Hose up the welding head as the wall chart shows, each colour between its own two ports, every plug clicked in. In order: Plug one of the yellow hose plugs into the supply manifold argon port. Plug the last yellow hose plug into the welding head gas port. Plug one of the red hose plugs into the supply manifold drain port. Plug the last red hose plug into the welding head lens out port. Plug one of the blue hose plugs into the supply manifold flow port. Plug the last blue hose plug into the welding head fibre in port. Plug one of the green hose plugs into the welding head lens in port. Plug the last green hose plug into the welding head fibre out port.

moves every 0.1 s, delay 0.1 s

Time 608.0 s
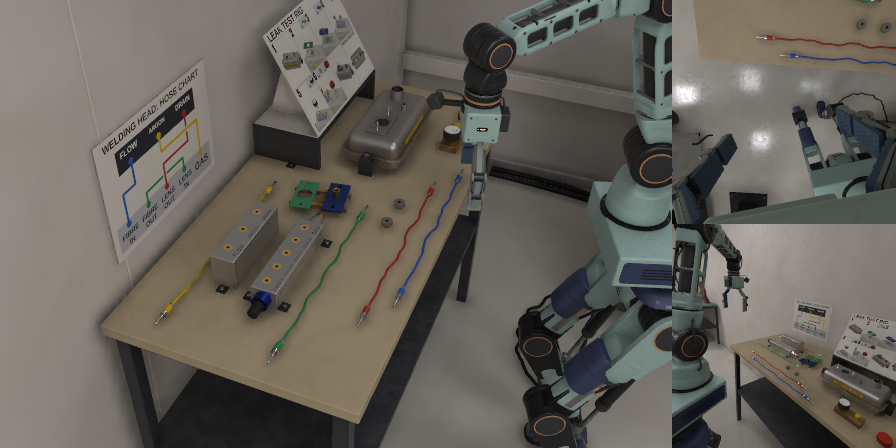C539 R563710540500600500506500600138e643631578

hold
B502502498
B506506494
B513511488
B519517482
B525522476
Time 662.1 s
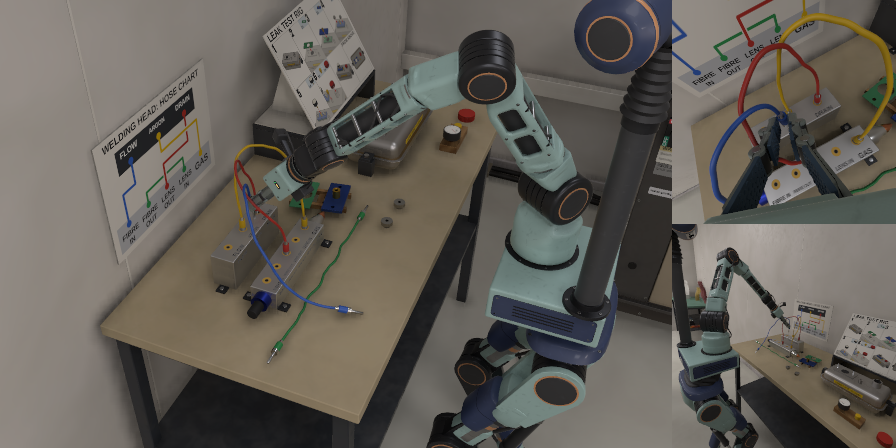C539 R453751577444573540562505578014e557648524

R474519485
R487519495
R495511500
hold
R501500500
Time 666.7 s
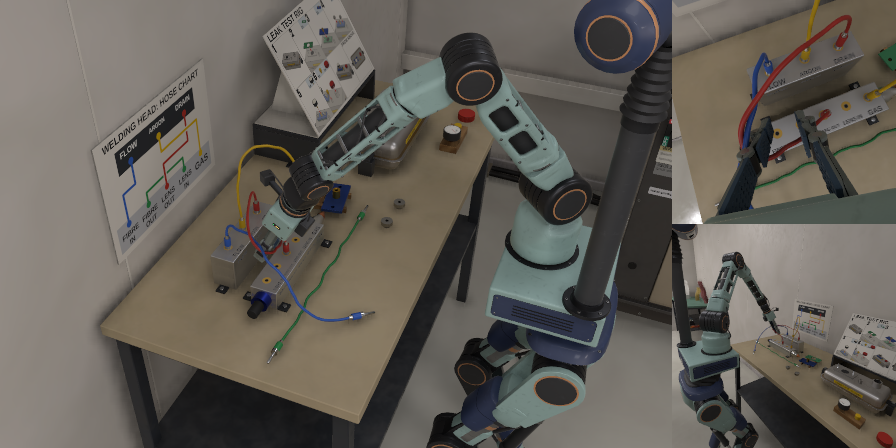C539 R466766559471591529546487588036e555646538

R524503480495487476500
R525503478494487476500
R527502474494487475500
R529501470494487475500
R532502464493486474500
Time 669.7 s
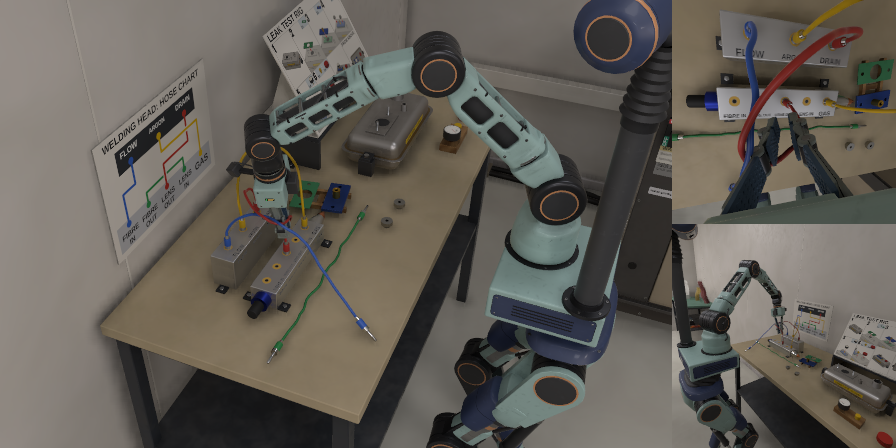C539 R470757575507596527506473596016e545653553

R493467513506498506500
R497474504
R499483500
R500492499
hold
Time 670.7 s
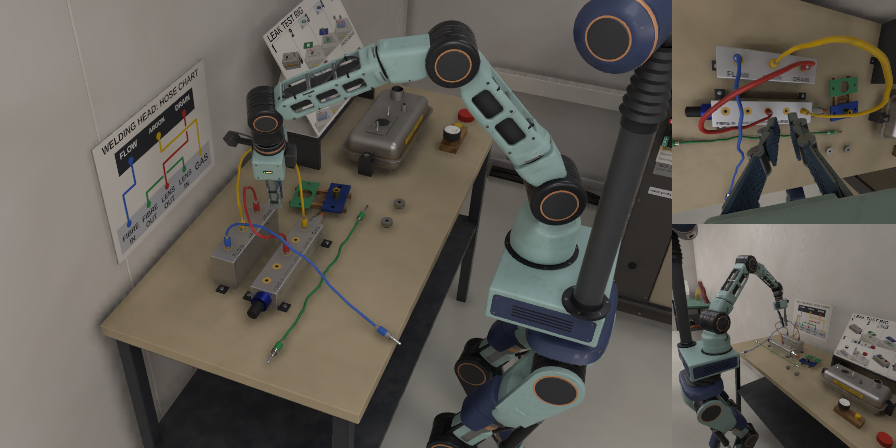C539 R468745578501595532506468595017e550648552

hold
hold
hold
R514503489500500500520
R528508477498501500500
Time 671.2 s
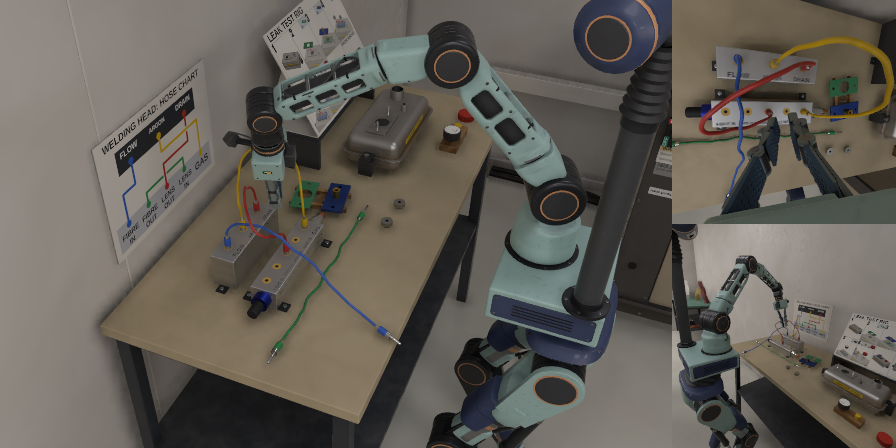C539 R470746576501595532506468595019e551647551

R536514469492506499500
R537521468486512498500
R537526468483516495500
R538526466482517493500
R537527466482517491500
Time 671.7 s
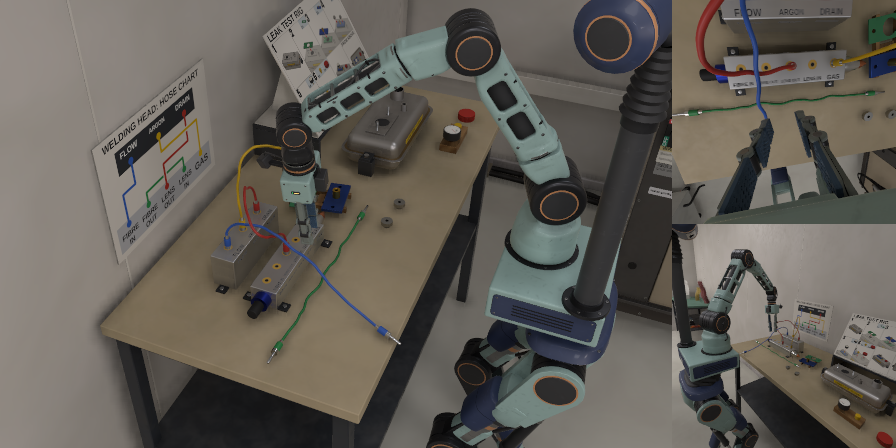C539 R490757559511599507525490596037e558643553

R536527467483517488500
R536528467485517485500
R535528466486517483500
R535529465488516481500
R531530467490514481500
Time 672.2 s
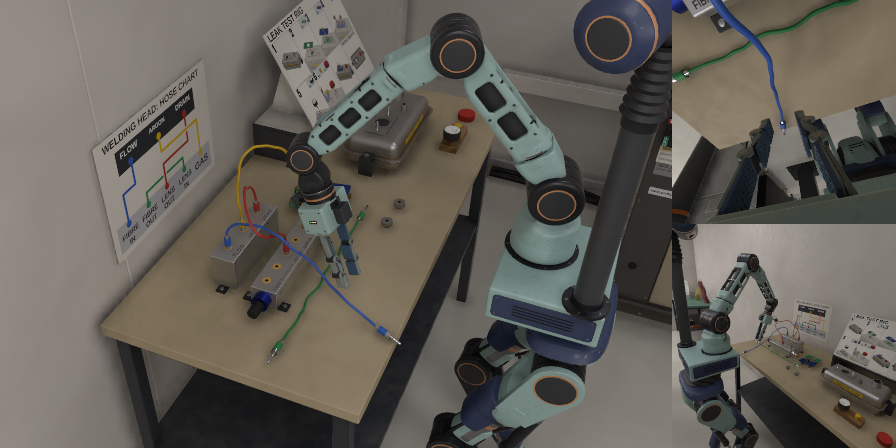C539 R510772541535590475554503584037e550649557

R525532473493509486500
R518531482496505492500
R510519491
hold
hold
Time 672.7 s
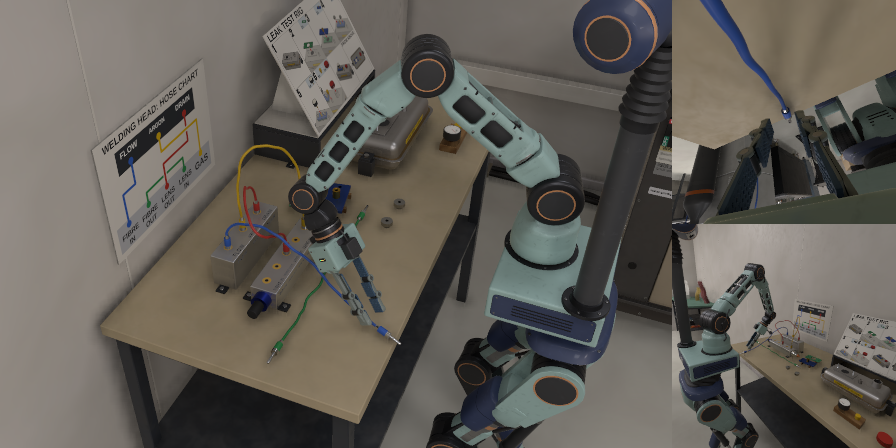C539 R518785532545583465562500579037e541657559

R500500501500500500500
R501501500
R507503498501500501500
R512507495501499502500
R513511494
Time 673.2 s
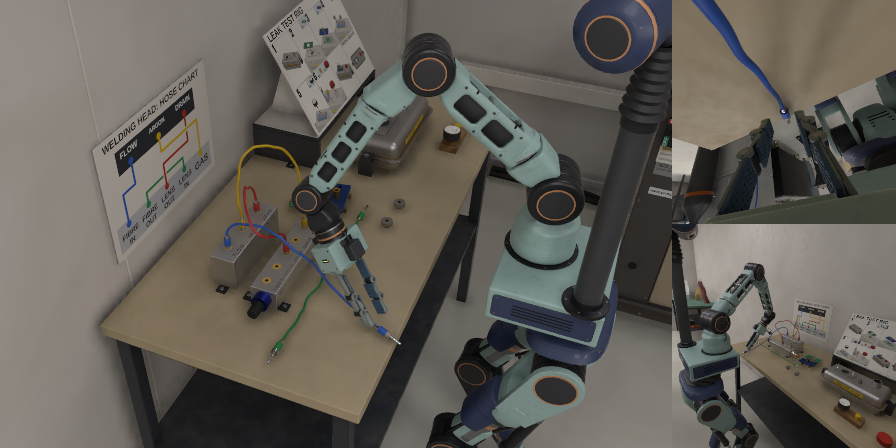C539 R521786531544583466561500579037e542656558

R510513493
R506512495
R504509497
R502505499
hold
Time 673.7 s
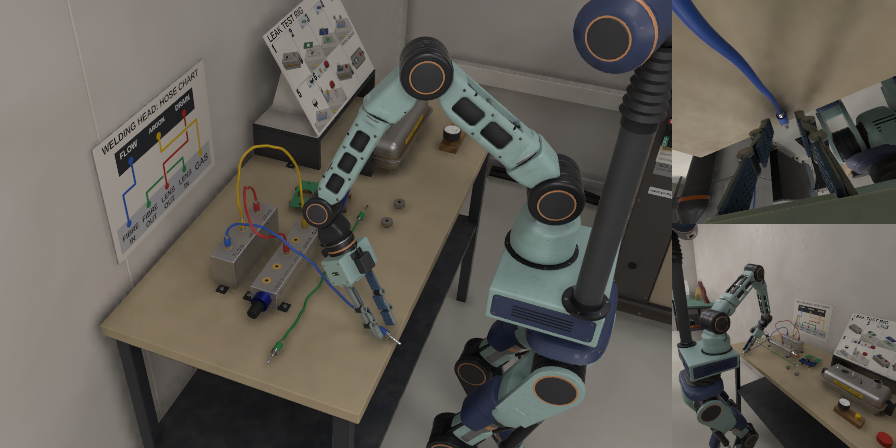C539 R524792529544584467561500579037e540658558

hold
R500500501501500500464
hold
R500500500
hold
hold
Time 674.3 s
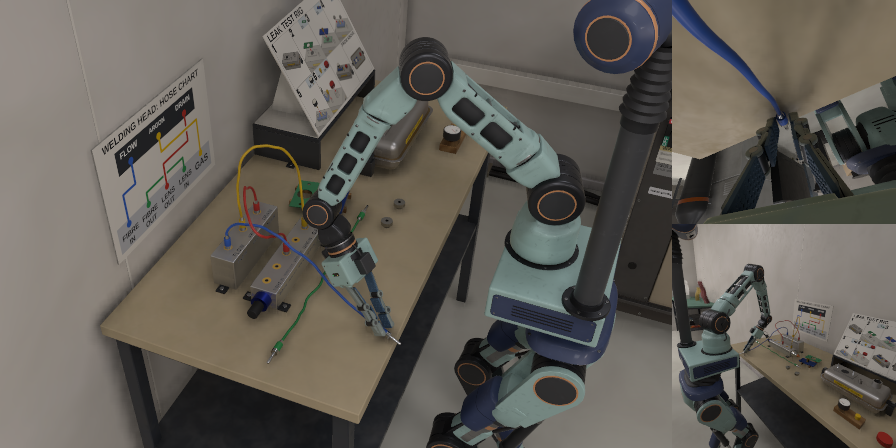C539 R524792529544584467561499579014e540658557

hold
hold
hold
R494483503500500501500
R488467506502500504500
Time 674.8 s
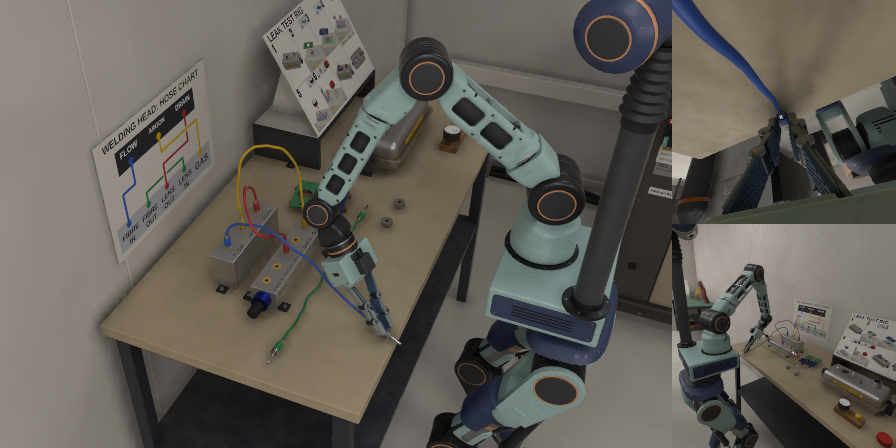C539 R524791529544584467561499579014e542657557

R479467511507498510500
R471476514512496516500
R467482516514495520500
R469485517514495522500
R470487518514495523500
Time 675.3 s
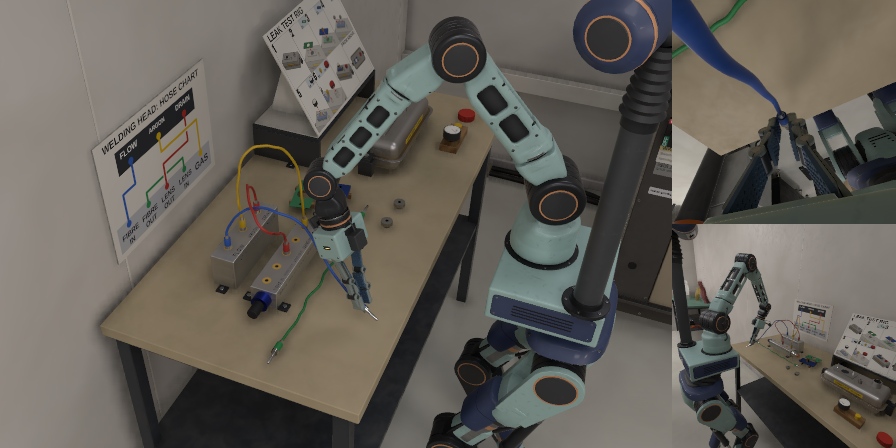C539 R510776536521597485556501583014e557643550

R469487519514495523500
R468488518514495522500
R466489517514495522500
R466490515514495523500
R466489513513495523500
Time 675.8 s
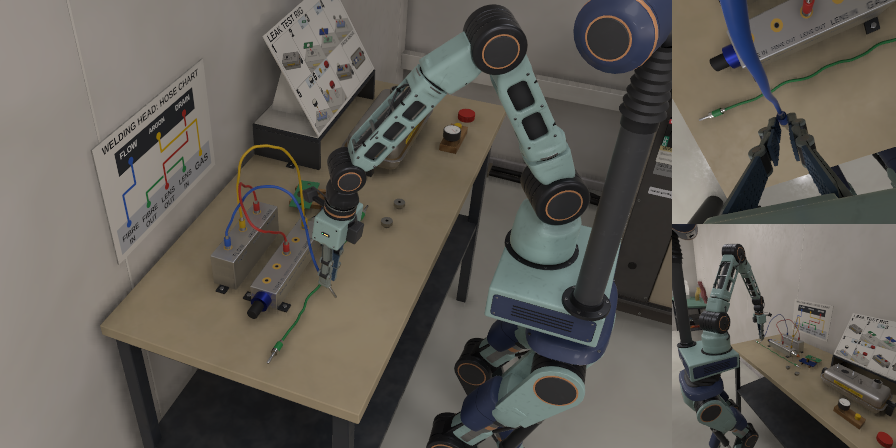C539 R493770546479597510548501588014e568637541

R470491510511496520500
R475495508509497516500
R477496508508497515500
R472497510508498515500
R464496512509497517500
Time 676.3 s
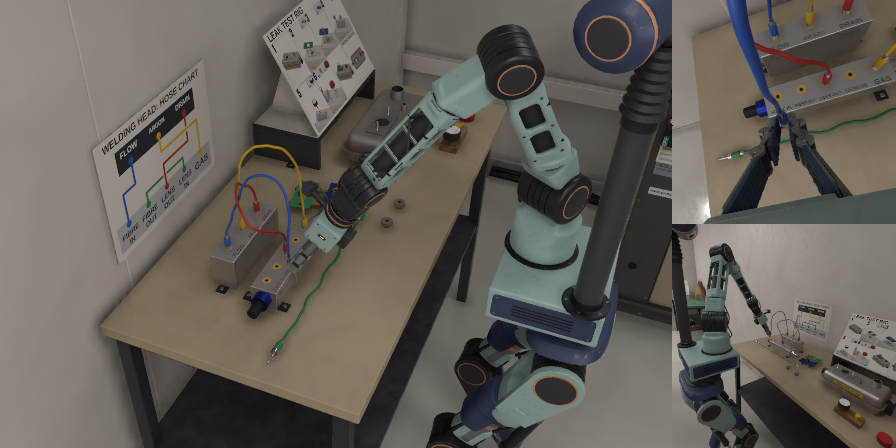C539 R478766551448582523541501591014e569644516

R467500510508498514500e489551427
R479507507505499509500
R491509505
R497505503
hold
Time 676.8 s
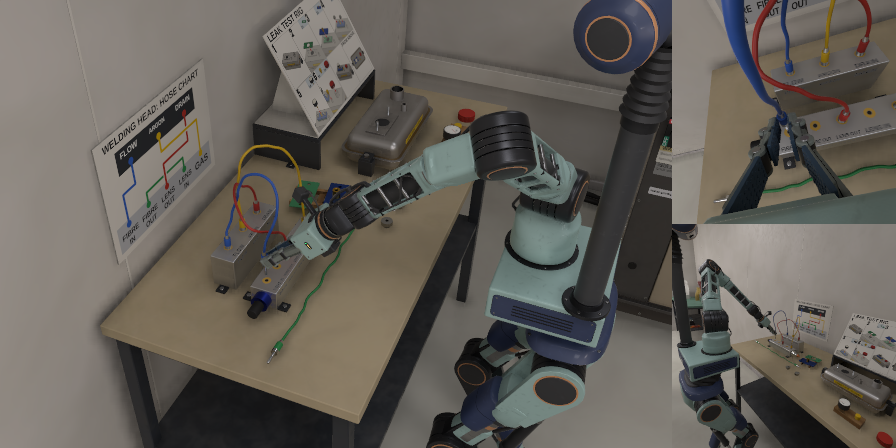C539 R466769554435570528538499592014e564660495

hold
R502505500
R503509499500500501500
R501510499
R500509500
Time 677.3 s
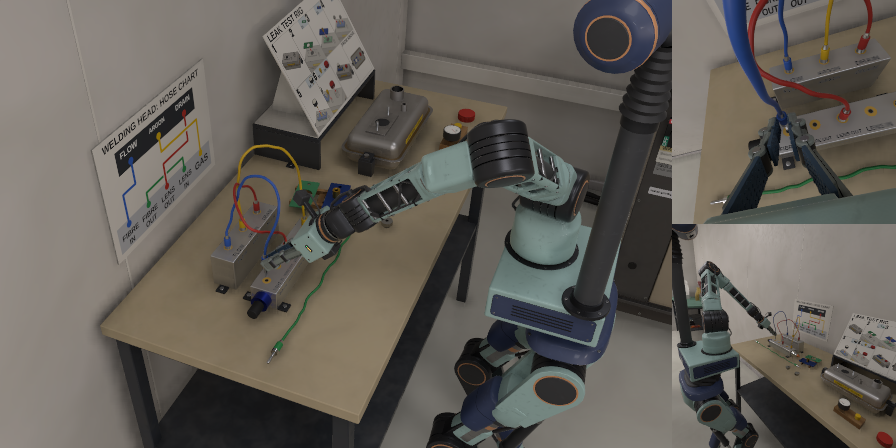C539 R467771554434570528538499592014e563664492

R500510501
R500512500
R500515500
R500516500
R500518500
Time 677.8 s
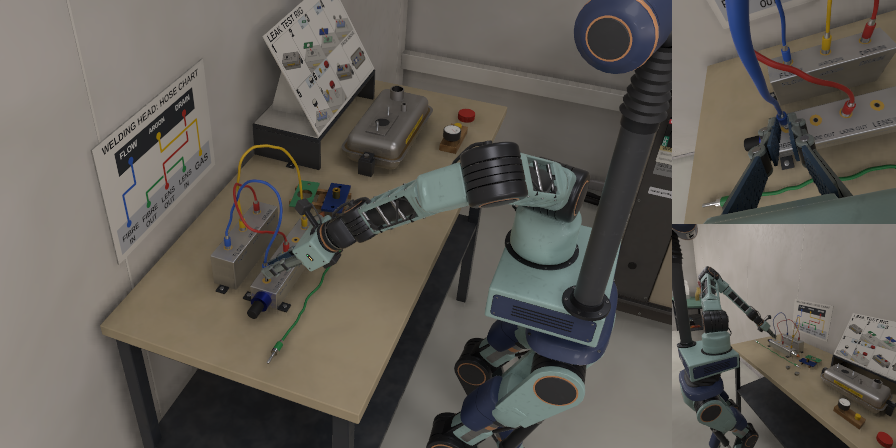C539 R467777554433569528538500592014e560671488

R501519500
hold
R500509501
hold
hold
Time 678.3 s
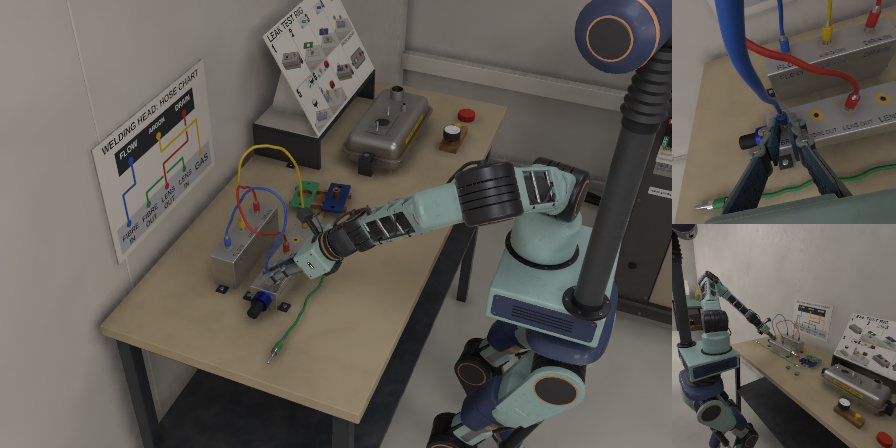C539 R467781554433568528538500592014e559675486

R500503501
R500500501
R500499501
hold
hold
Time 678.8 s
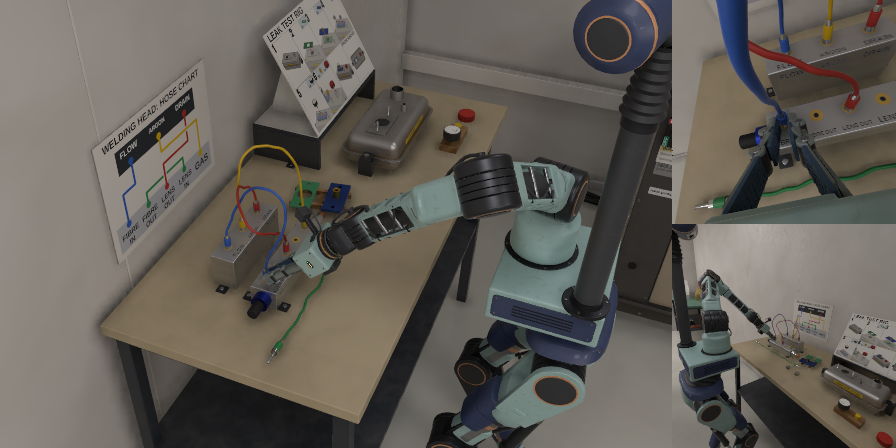C539 R467780554434570527538500592014e559672488

R500499501500500500519
hold
hold
hold
hold
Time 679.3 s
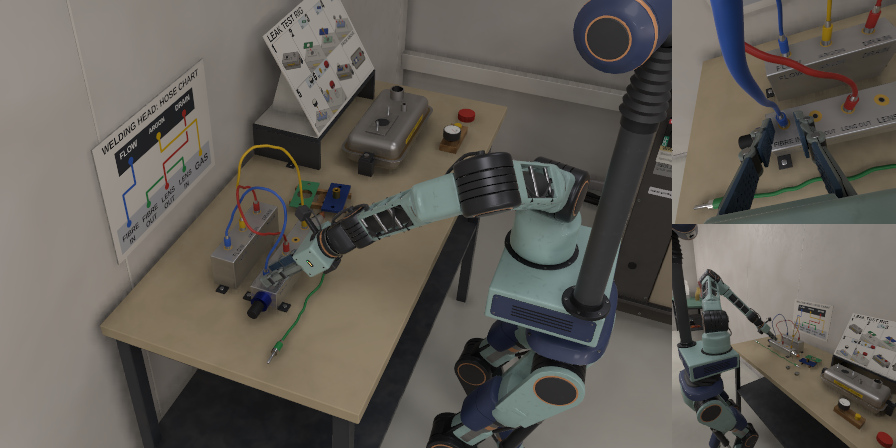C539 R467780554434570528538500592033e559672489

hold
R508494497e509497495
R520484493
R533480491502499497500
R544487495505496492500
R546495499507492487496
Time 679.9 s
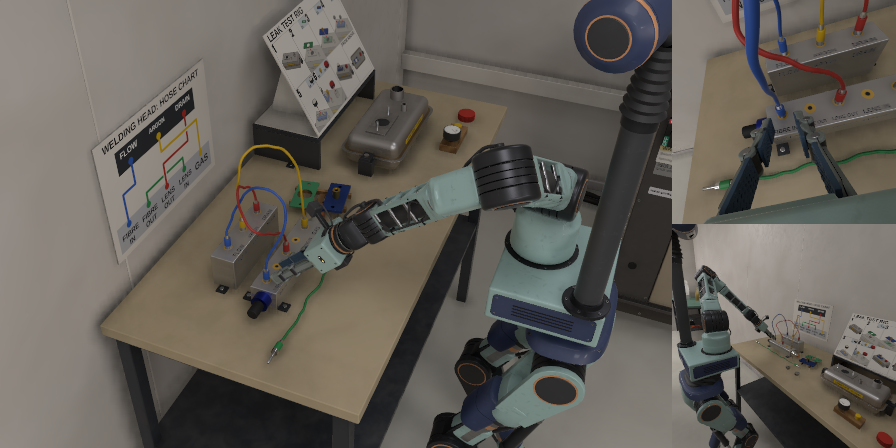C539 R478774552436571528537496593033e571662488

R542500503509490483500
R538502507510488480500
R535503510510487479500
R532502515510487479500
R529501518510486479500
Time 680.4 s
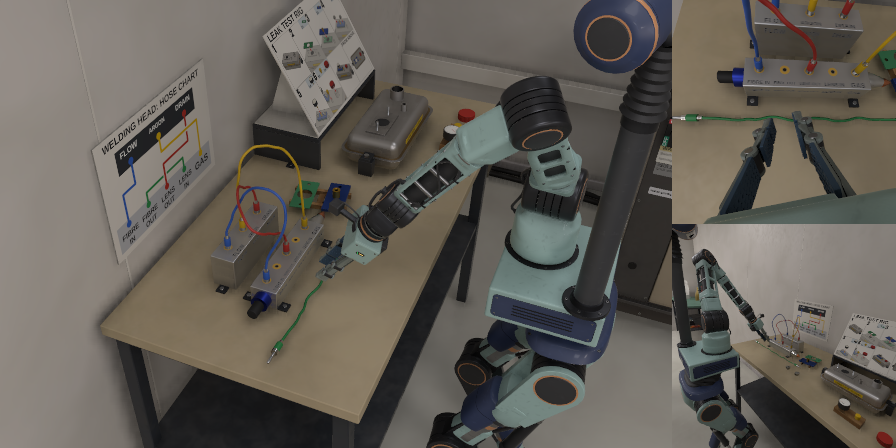C539 R499774555456584530511472595029e576642512

R526499522510486480500
R524498525509486480500
R523499527508485479500
R520500528508485479500
R518500530508486480500
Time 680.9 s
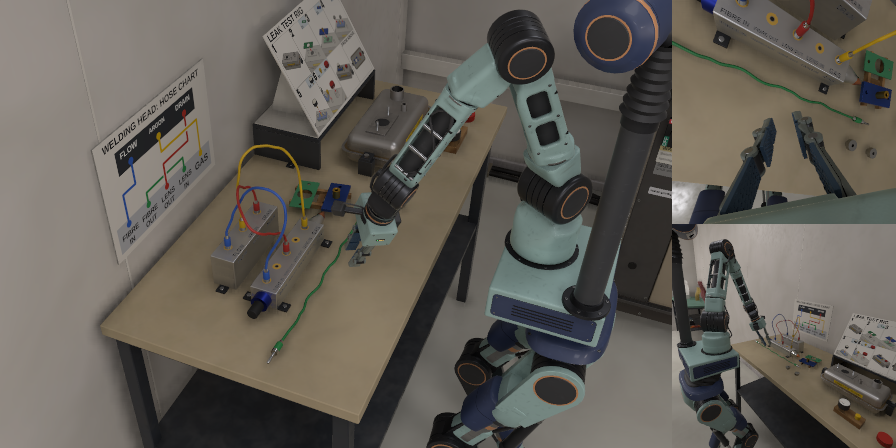C539 R513773568479591537472458587029e573635537

R515501531507486480500
R512501533507486479500
R509501534507486479500
R505502534507486480500
R502503535507486480500
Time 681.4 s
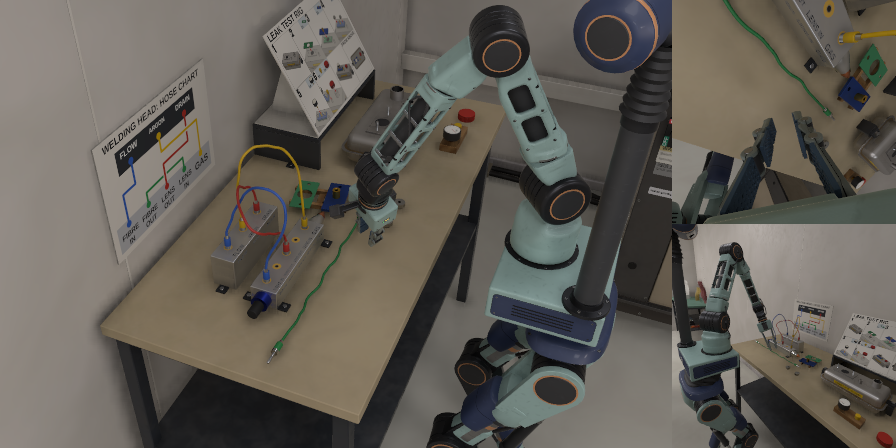C539 R520774586503588547436466569029e564639543

R498504536507486479500
R494505535507486479500
R489508535507487479500
R485510537507488480500
R486516535505490484500
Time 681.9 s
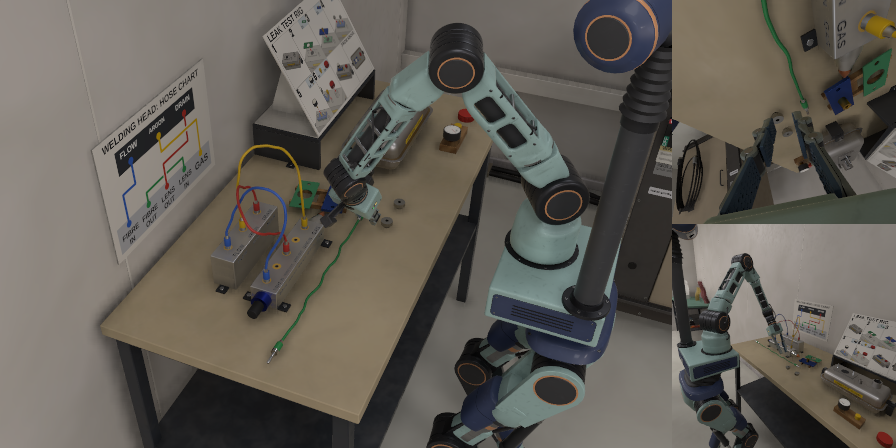C539 R517777605523576560412489547029e545653547

R492522530503494490500
R497520520502497496500
hold
R500501501
hold
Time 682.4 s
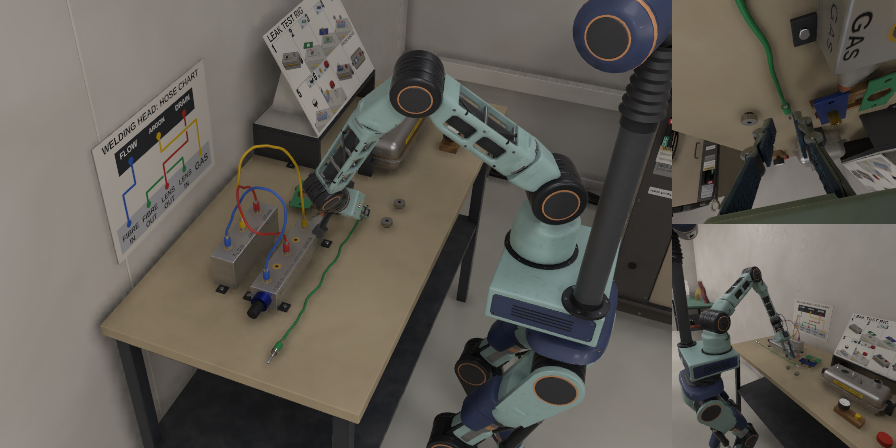C539 R513785616528570565408500539029e537662550

hold
R501507510
R502513520501499499500
R503516520
R503515513
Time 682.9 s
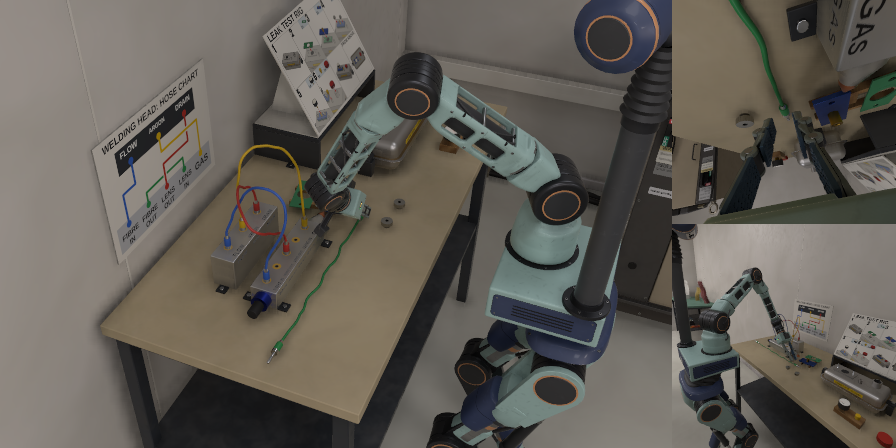C539 R514789622528570566408500539029e534666552

R503512508
R502509504
R501505501
hold
hold
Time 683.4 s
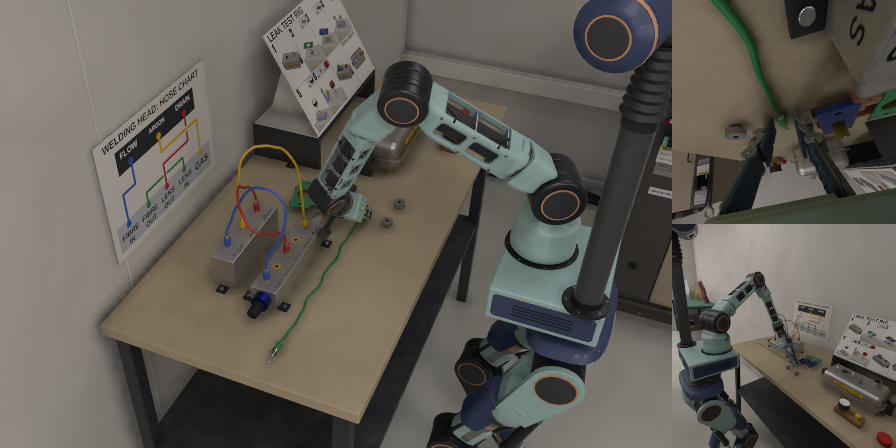C539 R515794625528570566408500538029e532669553

R500501500500500500471
hold
hold
hold
hold
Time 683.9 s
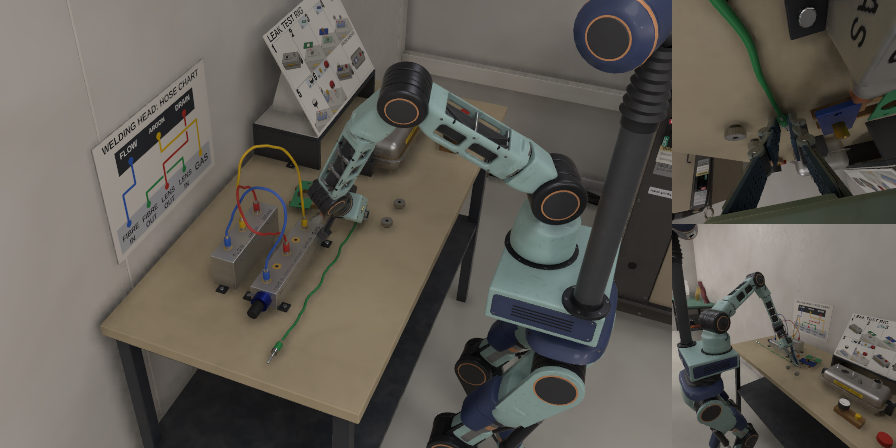C539 R515794625527570566408500538014e532669553

hold
hold
hold
R507485492500502502500
R511471484499504506500
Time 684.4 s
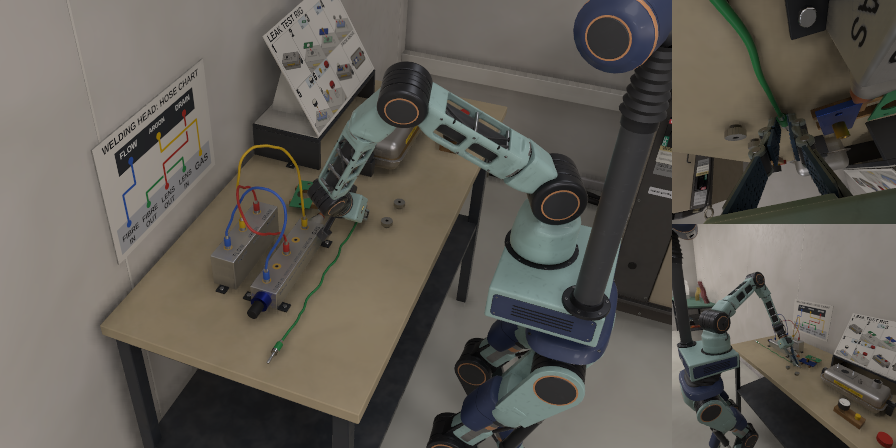C539 R516792624528570566408499539014e533667552

R504469480497507514500
R495475481495511519500
R489480484494514522500
R488483485494514523500
R489484486494514522500
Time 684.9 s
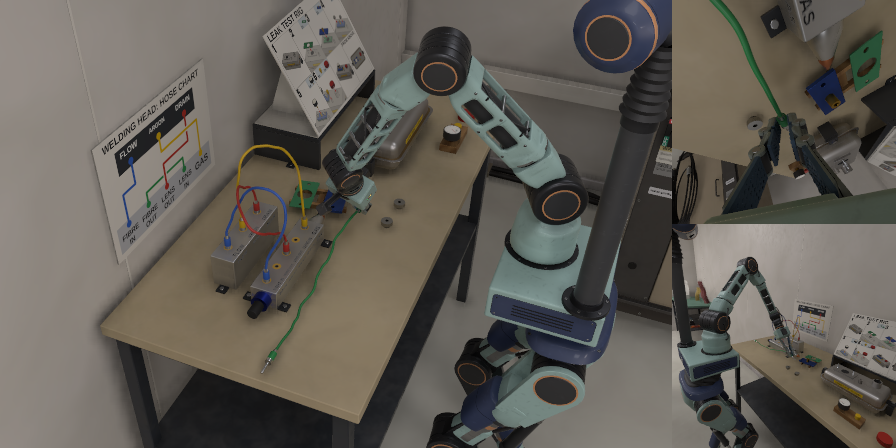C539 R514778614512582556423472558014e550648551

R489484486494515522500
R488484486493515522500
R488485485492514521500
R488486485492515521500
R487486485492515521500
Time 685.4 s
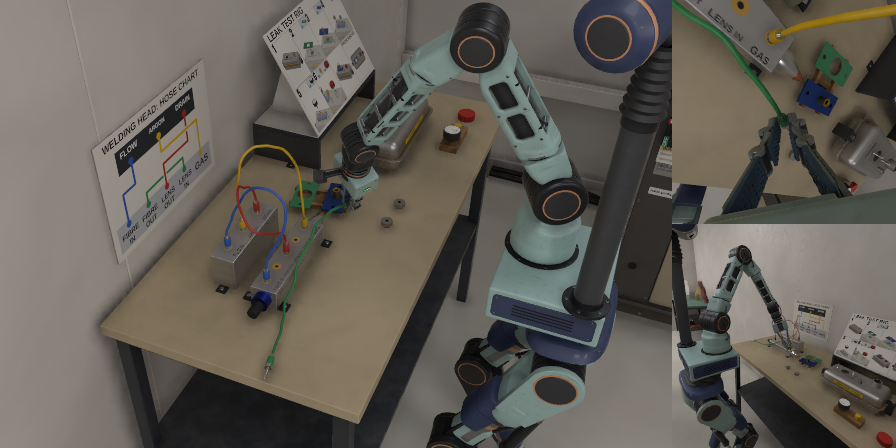C539 R508770606490589544458457580014e564639551

R486487485492515521500
R485488485491515521500
R484489485490515521500
R483491486490515521500
R481493486490514521500
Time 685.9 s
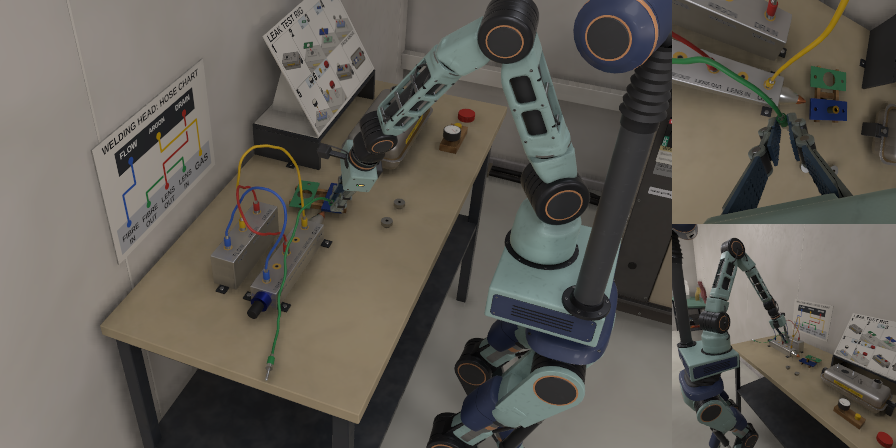C539 R499763598466588535500463593014e573635548

R480496486490514521500
R479499487489514520500
R477500487488513521500
R475504488489512520500
R474509489490511519500e474515488
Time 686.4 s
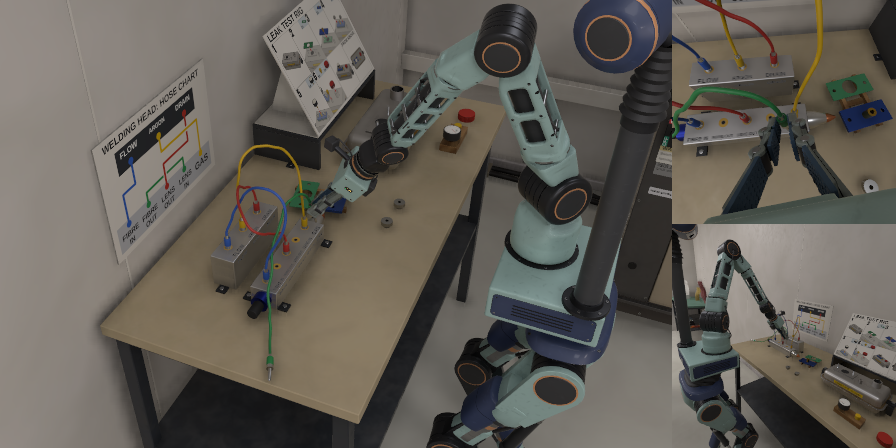C539 R487763591442576529534490594014e567638538

R480514493493507512500e473517493
R489517498496503506500e476515496
R495511499e485509499
R499504500e495503500
Re500500501
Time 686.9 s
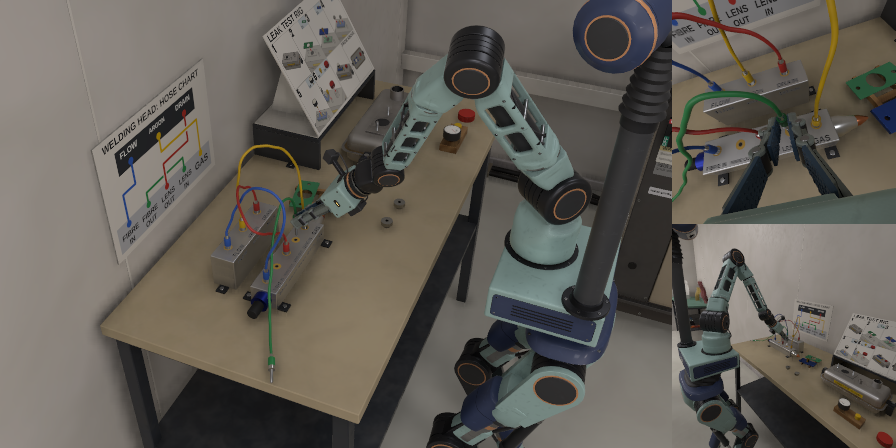C539 R481769589435571528540502591014e557644536

hold
hold
hold
hold
hold
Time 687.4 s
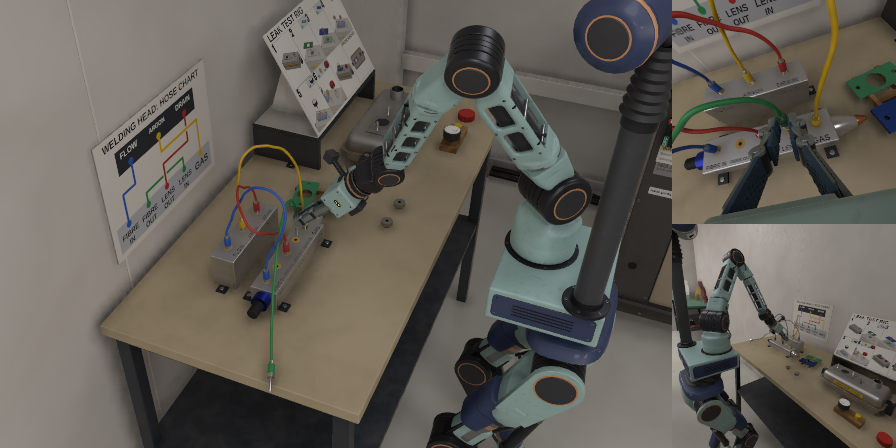C539 R481769589435571527540501592014e558644536

hold
hold
R498504501500500499500
R497509502
R498510502
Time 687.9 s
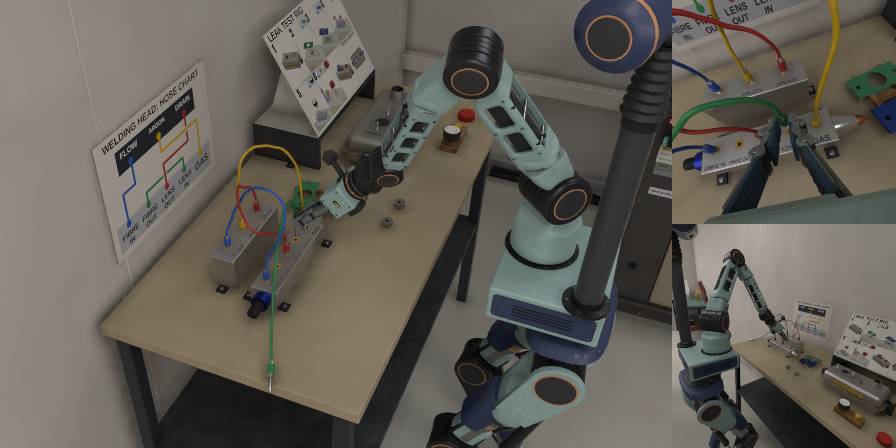C539 R480771589436572528540501591014e556645536

R499508500
R500509500
R500512500
R500515500
R500516500
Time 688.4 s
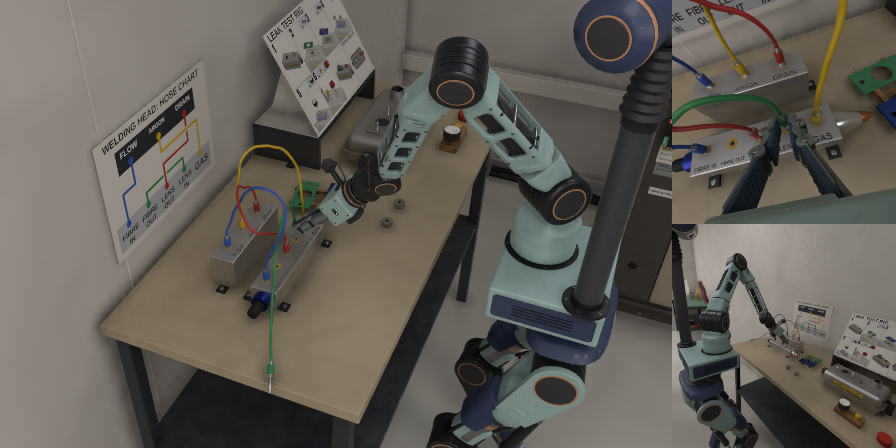C539 R480776590435571528541501591014e550650535

R500519500
R500518500
R500518500
R500516500499500496500
hold
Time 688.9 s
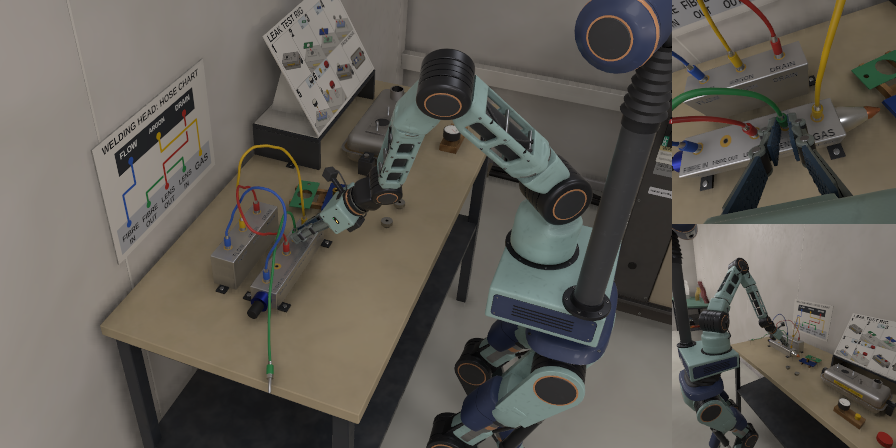C539 R480781589434570528540502592014e546654534

hold
R500503500
R500499500
hold
hold
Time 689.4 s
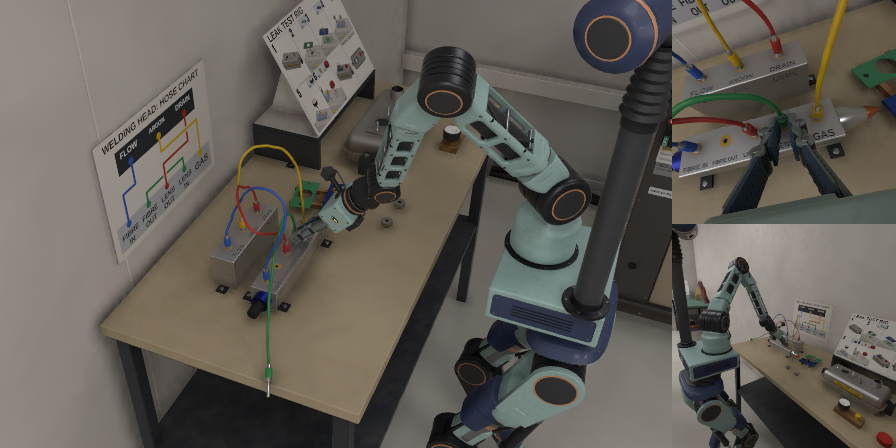C539 R480781589436572527540501592014e547653535

hold
hold
R500498500
hold
hold
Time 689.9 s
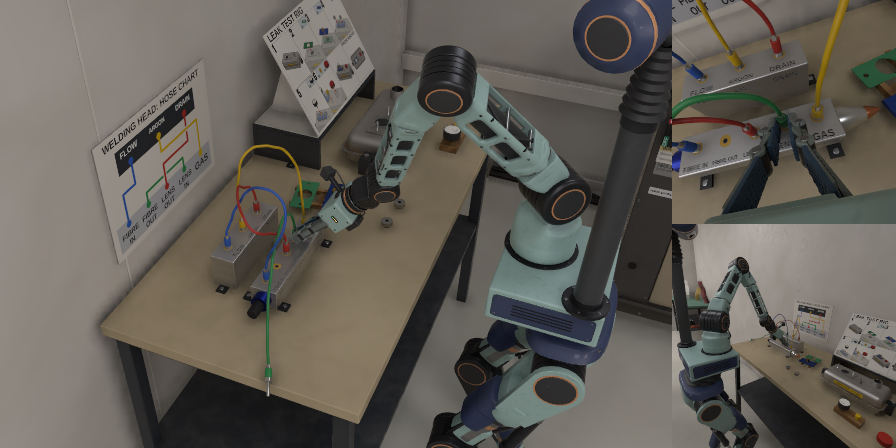C539 R480781589436572527540501592014e547652535

R500498500500500500518
hold
hold
hold
hold
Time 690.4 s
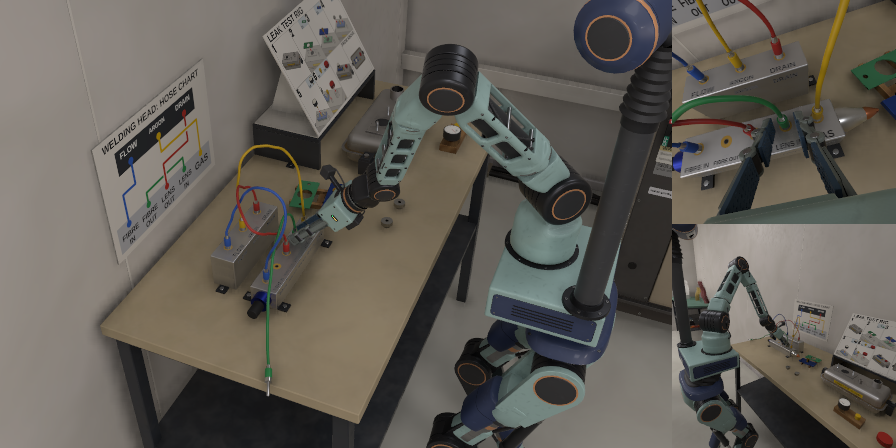C539 R480780589436572527540501592032e547652535

hold
R507494495
R518481488
R523474475497502499500
R520478461491505495500
R513485454485509492504
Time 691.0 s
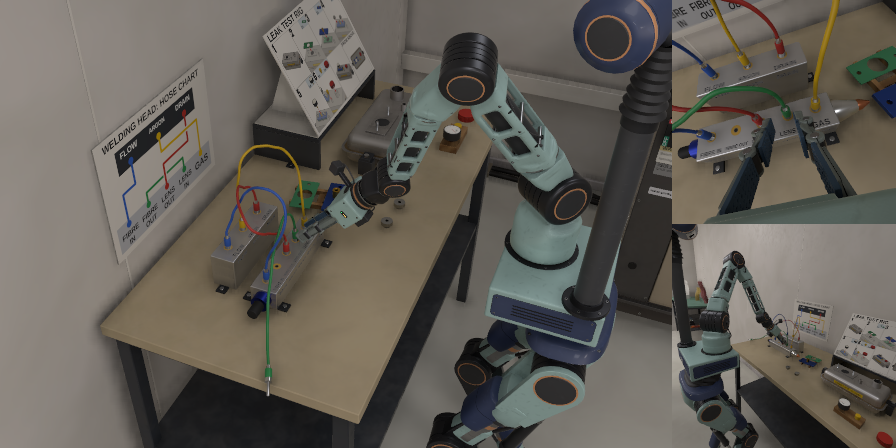C539 R488772582438574526542504591032e563641534

R506489453481512489500
R501491455479514488500
R497491456479514487500
R494491455480514487500
R490492455480515487500
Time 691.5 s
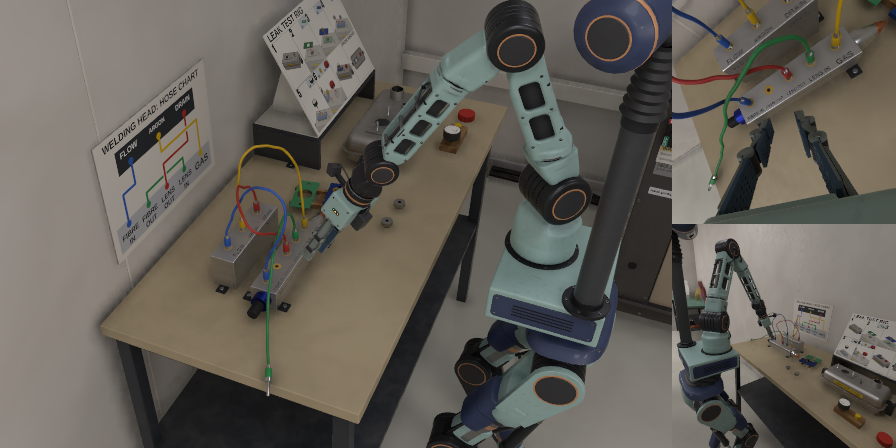C539 R489766557459591509565522573036e573635545

R486496454480515487500
R482499456480516487500
R480503457480516487500
R479507459481516486500
R477512461482516486500
